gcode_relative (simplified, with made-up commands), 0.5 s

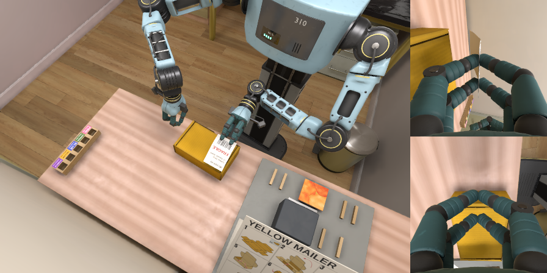R 457 -194 141, 3 0 -100, -100 -6 -3, 0, tips 19 -7 131, 19 6 130, -19 5 130, -19 -8 130. L 418 16 157, 97 10 -21, 21 2 98, 0, tips 19 6 128, 19 -4 128, -19 -5 128, -19 5 129. Base. Camera 776 195 911, -38 -29 -88, -61 79 0

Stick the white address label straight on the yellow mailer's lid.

T1 G91 G1 X0.0 Y-0.4 Z-0.1
T2 G91 G1 X7.7 Y-58.1 Z-0.9 A-0.3 B0.8 C-0.5 S0.0
